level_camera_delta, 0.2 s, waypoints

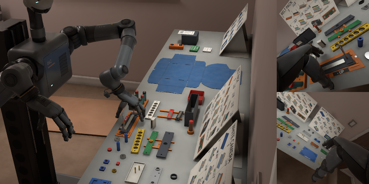R -301 680 1016, 0 100 0, 95 0 -31, 96, tips 17 -13 122, 29 106 123, 6 107 125, -18 107 121. L -65 909 1455, -8 100 2, -99 -8 8, 96, tips 17 12 122, 29 -106 123, 6 -106 125, -13 -40 67. Base. Camera 1789, -1 47 88, 100 3 0

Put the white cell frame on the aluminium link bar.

R500500500 L501496500500500500500t500496501i499503501m500499500r500500499 B500500500
